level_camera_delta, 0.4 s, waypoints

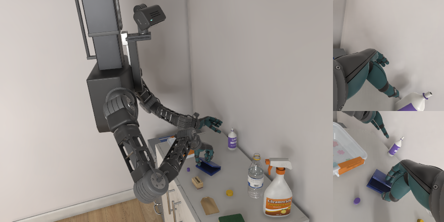R 105 896 1216, 0 100 -1, 80 0 60, 40, tips 15 19 124, 23 74 126, 7 74 126, -10 40 66. L 226 862 1481, 87 45 -20, -22 0 -98, 86, tips 15 3 124, 21 -97 126, 4 -98 125, -12 -98 122. Base. Camera 955, -4 44 90, 100 9 0

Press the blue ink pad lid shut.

R487521490500500500501t500500500i500499500m500499500r500500500 L500500500500500500499t500500500i500500500r500500500 B500500500
